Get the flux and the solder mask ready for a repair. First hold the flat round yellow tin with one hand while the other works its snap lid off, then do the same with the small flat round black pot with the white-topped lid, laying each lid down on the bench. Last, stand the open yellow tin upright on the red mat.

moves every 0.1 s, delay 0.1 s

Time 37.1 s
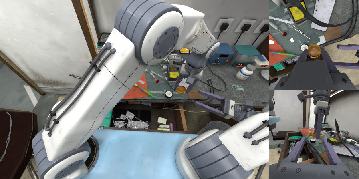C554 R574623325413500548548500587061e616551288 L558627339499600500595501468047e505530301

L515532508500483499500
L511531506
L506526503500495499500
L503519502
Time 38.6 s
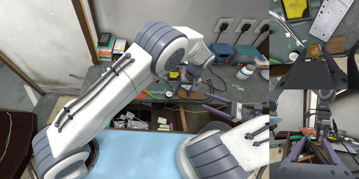C554 R578623323412500548548500588061e617551286 L564642342500600500599500489057e512541306

L490465499500506500500
L479469498500513500500
L471479497500518500500
L464491497500523500500
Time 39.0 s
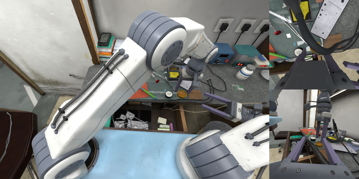C554 R578623323412500548548500588061e617551286 L561633341500600500599500484057e508535304

L462497496500524500500
L466500497500522500500
L471501497500518501500
L481501498
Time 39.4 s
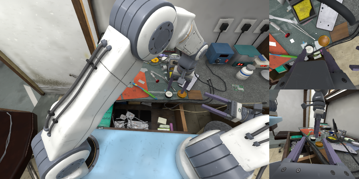C554 R579623323412500548548500588061e617551286 L550631341500600500592500461057e501527303

L489501499500506501500
hold
L498500500500501500500
hold
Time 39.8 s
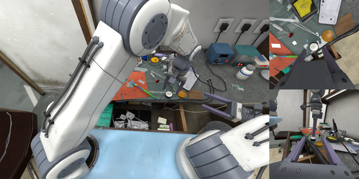C554 R579623323412500548548500588061e617551286 L545631340500600500588500452057e499525302

L500500500
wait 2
L500504500
L500508500
L500513500
